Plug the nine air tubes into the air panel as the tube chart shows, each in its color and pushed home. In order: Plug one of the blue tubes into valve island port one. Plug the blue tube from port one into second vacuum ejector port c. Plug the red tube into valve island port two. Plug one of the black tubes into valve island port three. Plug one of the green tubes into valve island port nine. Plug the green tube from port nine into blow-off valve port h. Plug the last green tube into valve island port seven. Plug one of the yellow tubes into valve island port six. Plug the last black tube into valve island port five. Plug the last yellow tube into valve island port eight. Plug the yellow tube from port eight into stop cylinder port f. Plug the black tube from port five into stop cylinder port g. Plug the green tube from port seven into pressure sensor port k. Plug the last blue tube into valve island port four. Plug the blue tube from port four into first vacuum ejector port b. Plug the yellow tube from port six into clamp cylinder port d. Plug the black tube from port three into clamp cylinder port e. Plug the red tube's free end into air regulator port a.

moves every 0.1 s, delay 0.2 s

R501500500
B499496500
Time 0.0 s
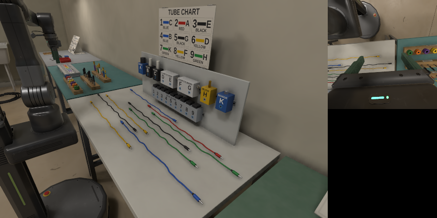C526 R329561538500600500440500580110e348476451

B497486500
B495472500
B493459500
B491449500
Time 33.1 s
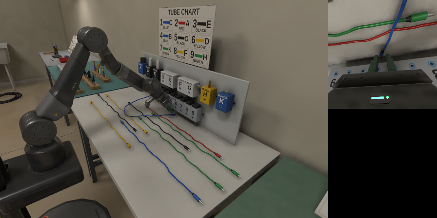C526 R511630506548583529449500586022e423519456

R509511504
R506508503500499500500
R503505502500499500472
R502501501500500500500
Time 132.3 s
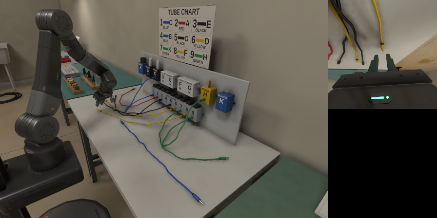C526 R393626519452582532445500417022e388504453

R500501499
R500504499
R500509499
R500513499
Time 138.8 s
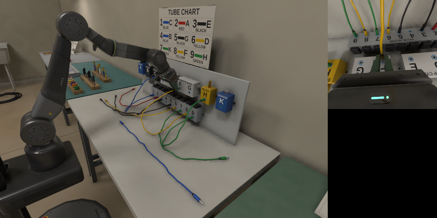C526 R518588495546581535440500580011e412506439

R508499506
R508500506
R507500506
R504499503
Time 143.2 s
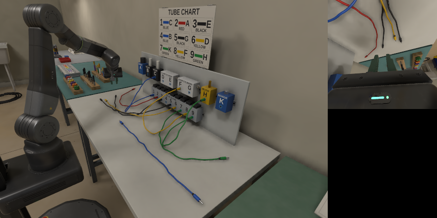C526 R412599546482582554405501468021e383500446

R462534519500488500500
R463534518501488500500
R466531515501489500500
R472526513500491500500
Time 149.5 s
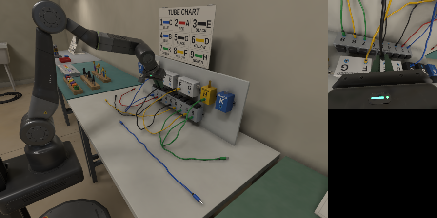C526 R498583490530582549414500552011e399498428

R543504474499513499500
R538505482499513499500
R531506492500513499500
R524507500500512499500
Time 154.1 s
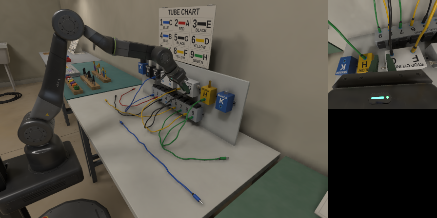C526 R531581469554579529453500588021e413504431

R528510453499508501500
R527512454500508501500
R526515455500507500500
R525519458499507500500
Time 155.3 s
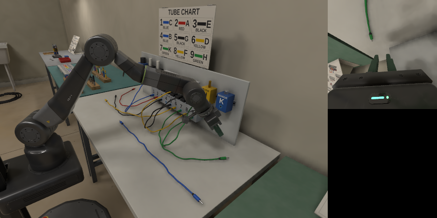C526 R564612417557582511481500598021e445523418

R507523487
R503514492500501500500
R500505497
hold
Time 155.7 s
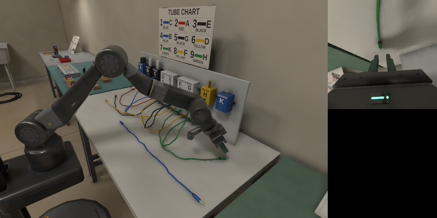C526 R568625410557582509485500599021e454532415

R499499500
R499499500
R499500500
R498505500
R498512499
R498518499
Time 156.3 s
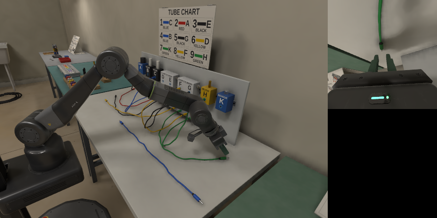C526 R569627409557582509485500599021e455534415

R498519499
R498514500
R499508500
R499504500
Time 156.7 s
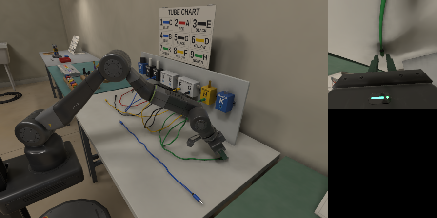C526 R568634409557582509485500599021e457536415

hold
R498499500499501500478
hold
R499499501500500500500
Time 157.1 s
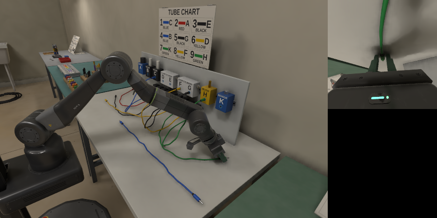C526 R568636409557582509485500599021e458538415

hold
R499499500
hold
hold
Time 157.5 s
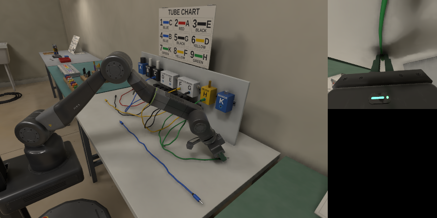C526 R568636409557582508486500599012e458538415

hold
R499491500500498500500
R498481502500495500500
R495468506500492499500
R492460511500491500500
R488454517500491500500
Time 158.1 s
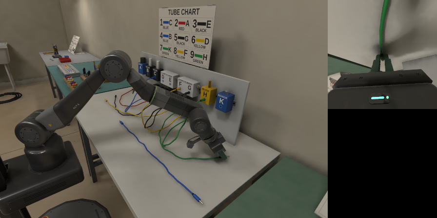C526 R568633409556582510482500598011e456536415

R486453522500491500500
R484452525500491500500
R484452525500491500500
R484453524500491500500
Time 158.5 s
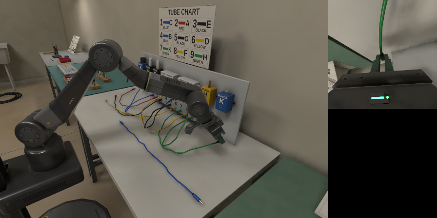C526 R564615416555582517469501595011e448526415

R485455524500492500500
R489462523500491500500
R494471521500490501500
R502485518501489501500
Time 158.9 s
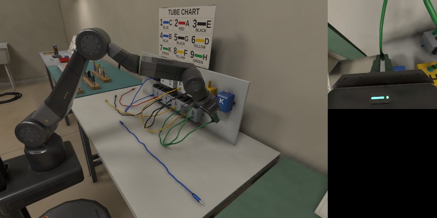C526 R557595426553582524457501590011e438517418

R507496516501490500500
R508501512500492499500
R505501507500495499500
R501500503
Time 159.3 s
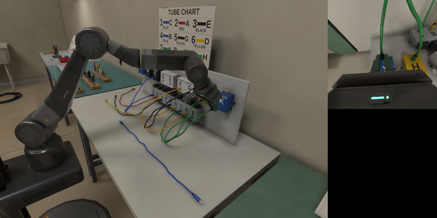C526 R558588434547582532444500583011e439518419

R499500501500499500500
hold
hold
hold
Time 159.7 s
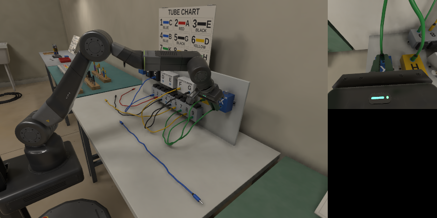C526 R560588436546582534440500580011e441520419

R501499501
R503499503
R505499506
R507498507
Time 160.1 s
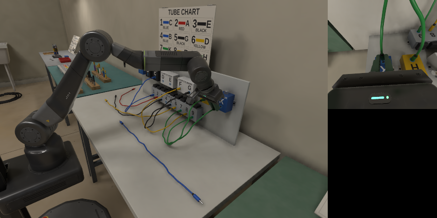C526 R560588436546582534440500580011e441520419

R508499507
R509499507
R508499506501500499500
R508500506
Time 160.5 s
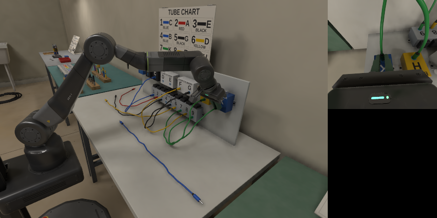C526 R563588439546582534440500580011e444523421

R507500505
R504500504
R501500501
R499500499
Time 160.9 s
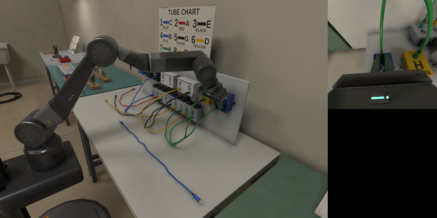C526 R564588440545582535439500580011e446525421

R498499499
hold
hold
R498499500500500500510
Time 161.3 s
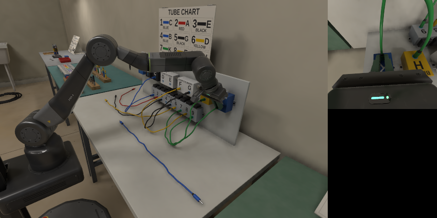C526 R564588440546582535440500580011e445524421

hold
hold
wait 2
R499499500
R497496498500501500500
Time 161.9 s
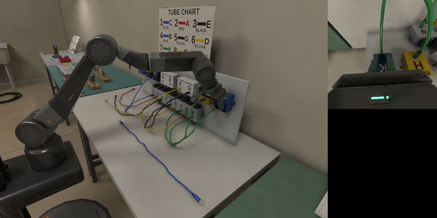C526 R564588440546582535440500580021e445523421

R493491495500503500500
R487485489500507500500
R482482483500511500500
R480487476500514500500
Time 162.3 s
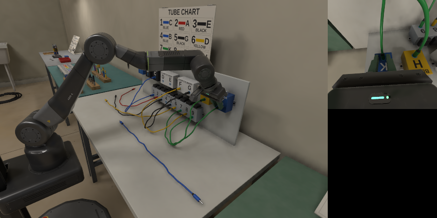C526 R563586438547582533442500582021e443522420

R483497472500516500500
R486507469500518500500
R488513467499519500500
R488515466499519500500
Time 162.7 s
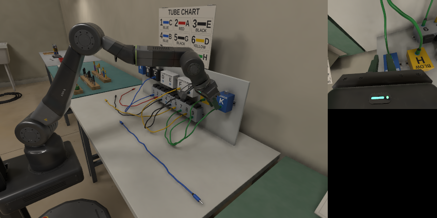C526 R555583427553582523462499592021e434514418

R488517466500518500500
R487517465500519500500
R487519465499519500500
R487520466499519500500
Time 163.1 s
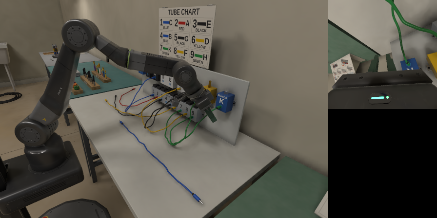C526 R551590412557582507489499599021e430511416

R487521466500519500500
R487522466500519500500
R487523466500519500500
R486523466500519500500
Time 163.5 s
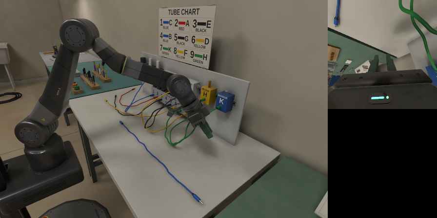C526 R546599397557582490518500598021e430511414

R486522466500519500500
R486523466499519500500
R486523466499519500500
R485523466500519500500
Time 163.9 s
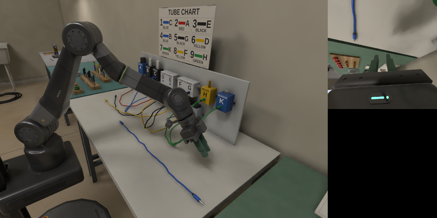C526 R541610382551582475545500589021e433513410

R485523466500519500500
R487521468500518500500
R488519472500516500500
R490514479500512500500
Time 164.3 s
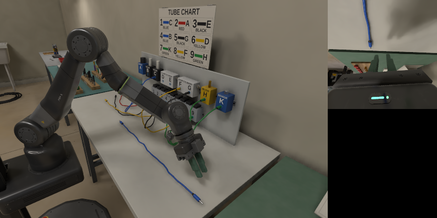C526 R536620367542582461568500573021e439517406

R492509486499508500500
R495504493499504499500
hold
hold
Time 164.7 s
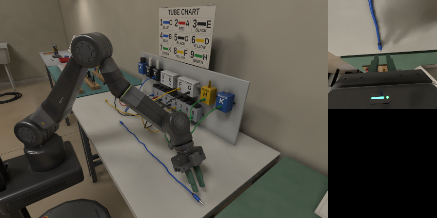C526 R532626358535582455579500561021e443521403

R499499500500500500500
hold
R499502500
R498509499
R498515498500499500500
R498519499
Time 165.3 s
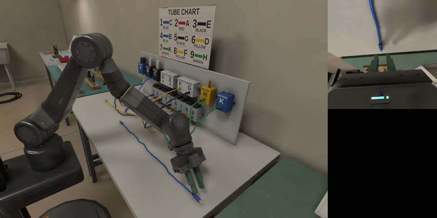C526 R532627358535582454579500561021e443521402

R498517500
R498512500
R498505500
hold
